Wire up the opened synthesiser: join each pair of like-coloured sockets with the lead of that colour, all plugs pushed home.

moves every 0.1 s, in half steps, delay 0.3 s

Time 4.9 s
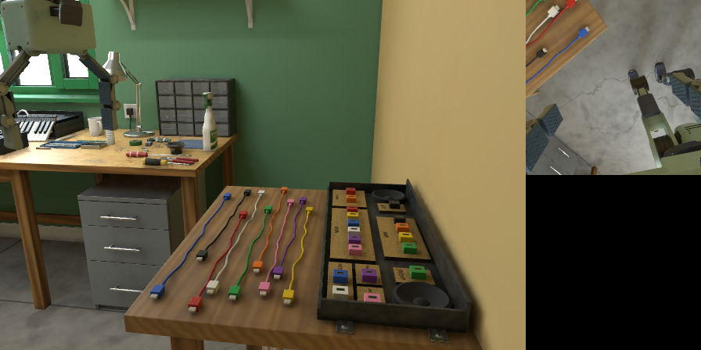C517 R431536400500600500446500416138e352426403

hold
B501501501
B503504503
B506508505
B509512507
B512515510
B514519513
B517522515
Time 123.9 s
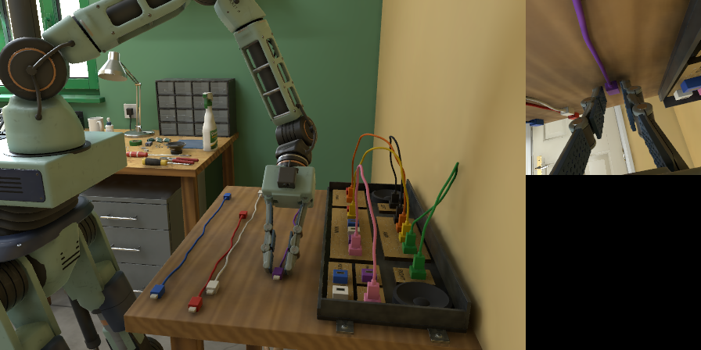C517 R507594417484564425598500480021e476472474

hold
hold
hold
R500476500516500496500
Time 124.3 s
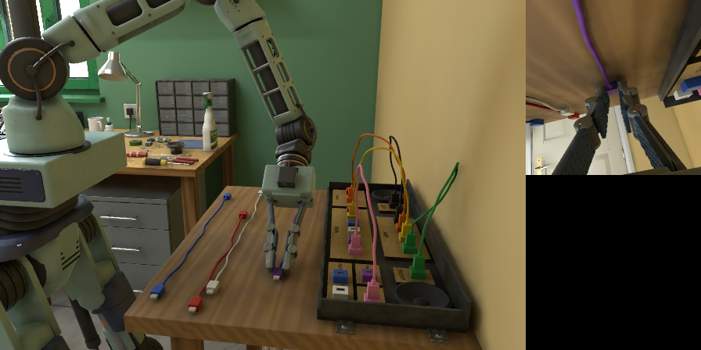C517 R507594417484564425598500480015e476472474

R502452500531500494500
R504438498545500492500
R507442495552500493500
R515456488555500491500
R520472481557500491500
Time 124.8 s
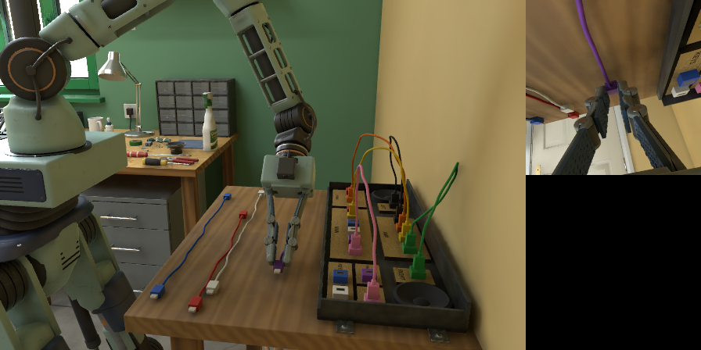C517 R507589417486572432598500480015e472463468

R526486479557498491500
R527492476557498491500
R527492476557500489500
R527492476557500489500
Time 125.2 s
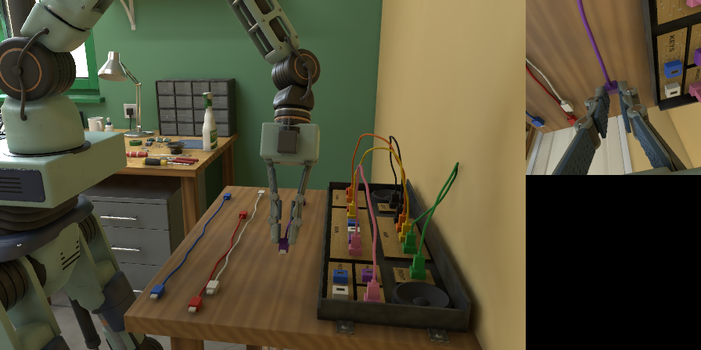C517 R510580415492594466598502481015e460446443

R527492476559498489500
R529494476559498489500
R529494478559500489500
R531494478557500489500
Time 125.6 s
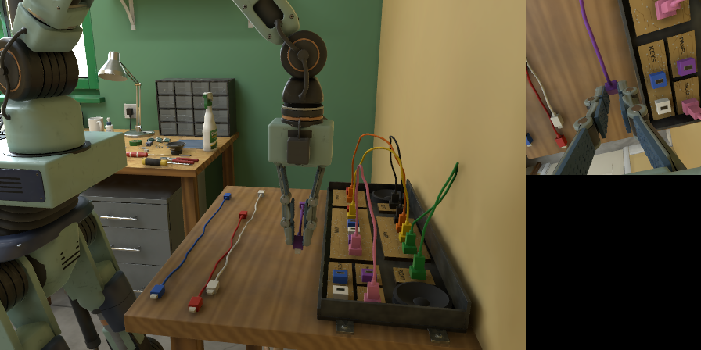C517 R515578411499600506598502482015e453447416

R545498476551500488500
R561506476543500491500
R570516481526500495500
R573522487
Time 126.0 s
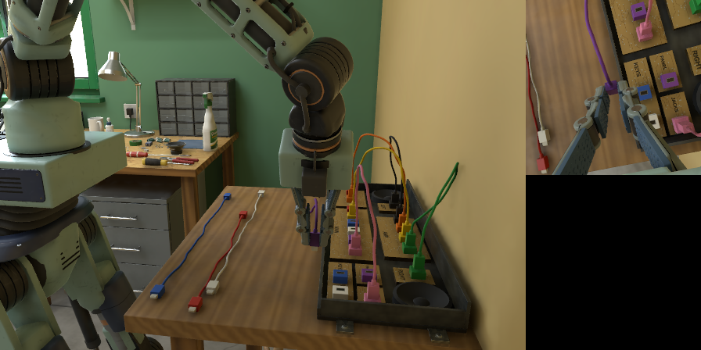C517 R522577406506588546599502484015e449462391

R563516492500502498500
R548512494
R526506495
hold
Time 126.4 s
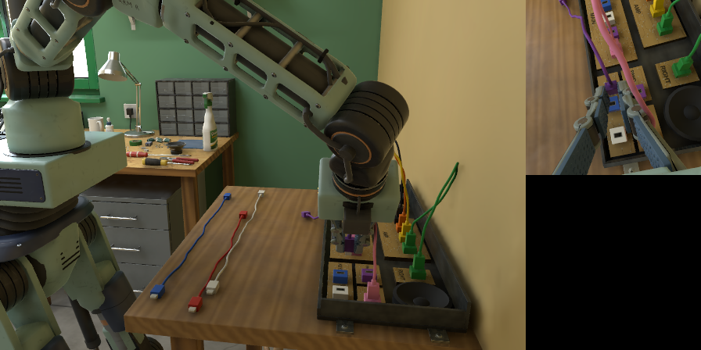C517 R536579401509577563599501484015e456483383

hold
R500500500
hold
R500502500
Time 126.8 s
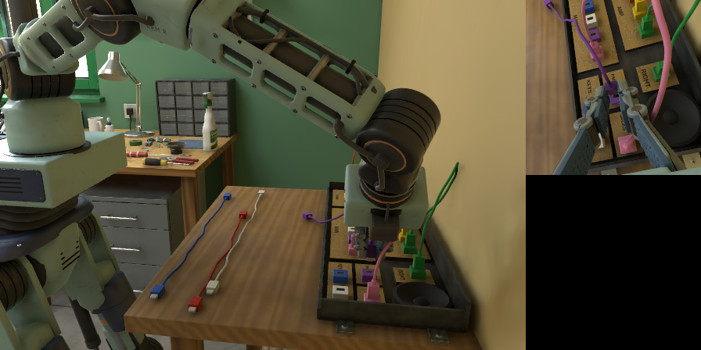C517 R542581401510577563599500484015e461489385

R500512500502500500500
R500522498
R500522498502500502500
R500518500
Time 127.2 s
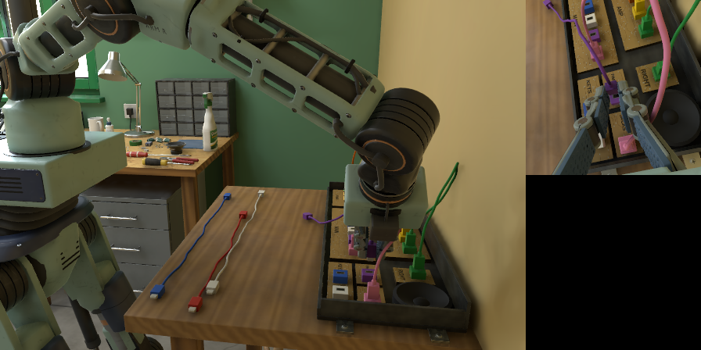C517 R542581401510577563599500484015e460489385

R500514500
R500514500
R500514500
R500518500
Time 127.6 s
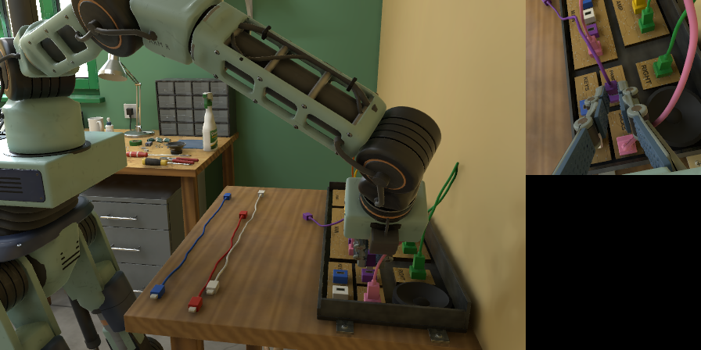C517 R542585400510576564599501484015e462493384

R500522500
R500526500498500500500
R500532500
R500534500
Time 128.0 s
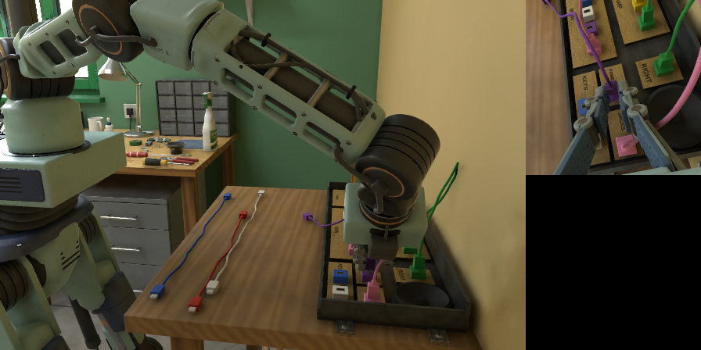C517 R542586400510576565599500484015e462494384

R500534500
hold
hold
hold
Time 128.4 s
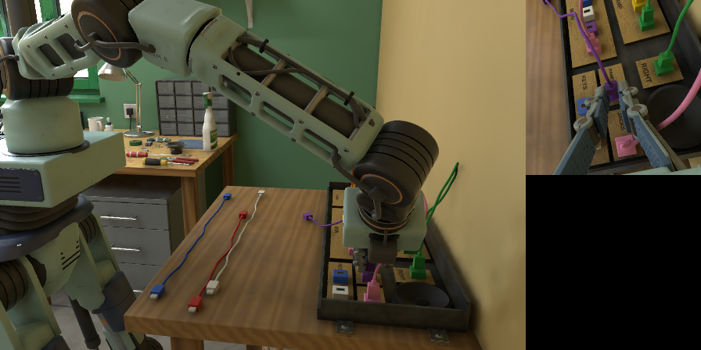C517 R542588400511575565599500484015e462496384

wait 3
R500520500
R500514500
R500508500
R500504500496500502510
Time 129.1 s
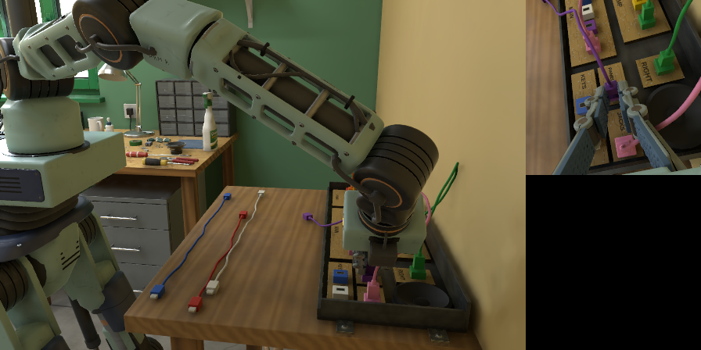C517 R542588400511575566599500484015e462496384

R500504500498500502509
R500502500498500500500
hold
R500496498
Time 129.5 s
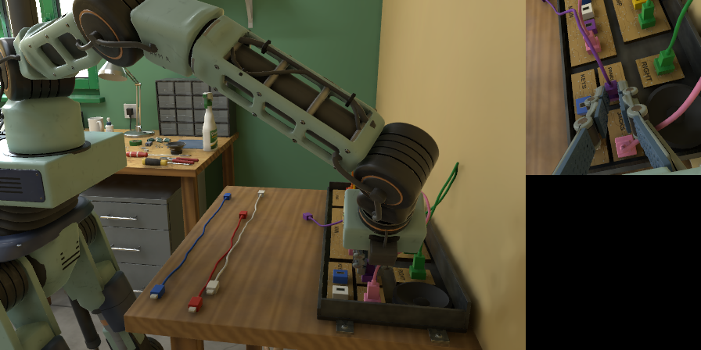C517 R542588400510575565599500484015e462495384

R499484496499502496500
R497468492497504492500
R493458489496506486500
R491458489496510482500
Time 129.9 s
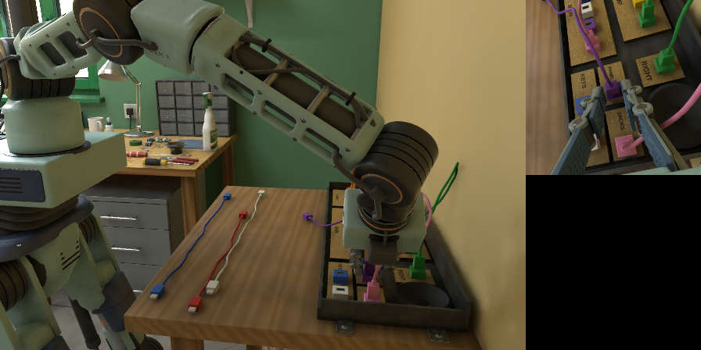C517 R542588400510576564599500484024e462495384

R483460490495518474500
R473460491492528465500
R449466496490530471500
R428476503494528485500
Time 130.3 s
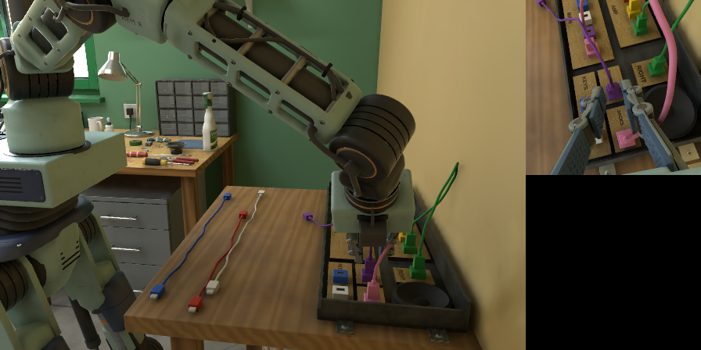C517 R541580398521576561597490479024e454484381

R417486513499528494500
R411490517502526502500
R434490537517532522500
R464490563534542546500
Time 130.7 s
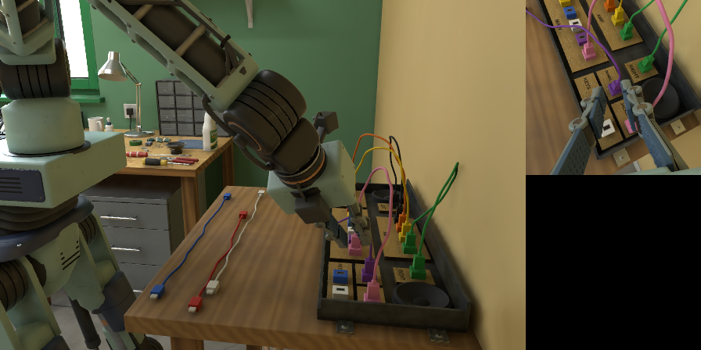C517 R531573397547573549587470461024e430467376

R496492581544550563500
R515494585545550569500
R523492584542550573500
R522492582538550574500
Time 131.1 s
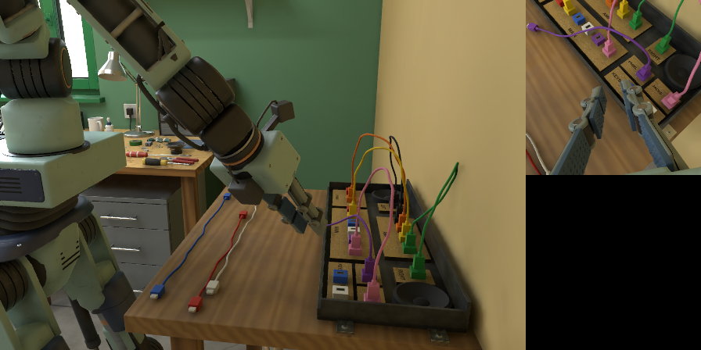C517 R517571405548575545576489436024e422455382

R522492582532552575500
R522492582528552577500
R523492584524554580500
R522492580520552580500
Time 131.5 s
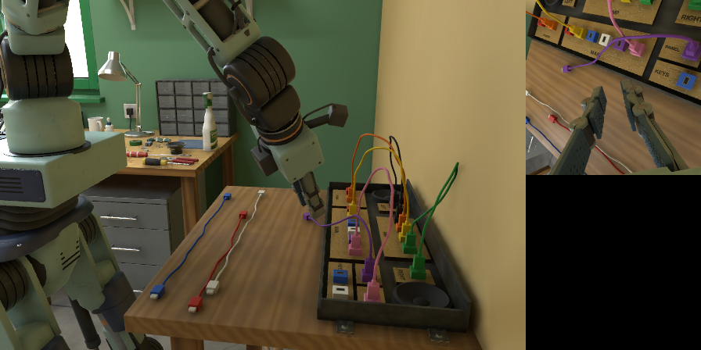C517 R521569423526580555538544418024e442450398

R520494578514550581500
R520496580511550585500
R518512580507550584500
R515532573500548581500
